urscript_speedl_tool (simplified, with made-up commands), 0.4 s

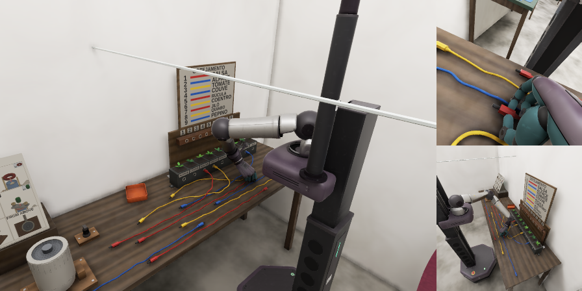R 214 828 1293, 21 95 21, 69 1 -73, 1, tips 18 36 106, 18 58 108, 7 45 63, -10 41 57, -22 41 52. Base. Camera 834, 1 43 90, 100 -3 0

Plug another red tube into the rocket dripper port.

speedl(in_tool([0.073, -0.070, -0.091, 0.24, 0.07, -0.78]), a=5)
rq_move(255)
set_thumb([0.000, 0.000, 0.000])
set_index([0.000, 0.000, 0.000])
set_middle([0.000, 0.000, 0.000])
set_ring([0.000, 0.000, 0.000])
set_little([0.000, 0.000, 0.000])
set_base([0.000, 0.000, 0.000])
